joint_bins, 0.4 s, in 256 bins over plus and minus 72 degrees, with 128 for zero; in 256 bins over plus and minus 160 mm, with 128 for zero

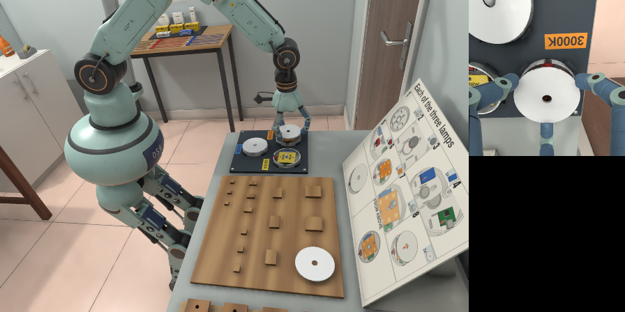R joints -6 38 93 -2 41 -52, 516 58 46, -1 -1 -100, 51 86 -1, 75, tips 0 -45 146, 39 22 147, -40 23 146. Torso joints 264. Base. Camera 596 -784 617, -25 75 -61, 97 20 -14

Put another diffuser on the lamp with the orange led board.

128 130 128 128 127 128 107 128 128 128 128 128 128 128 128 128 128 128 128 128
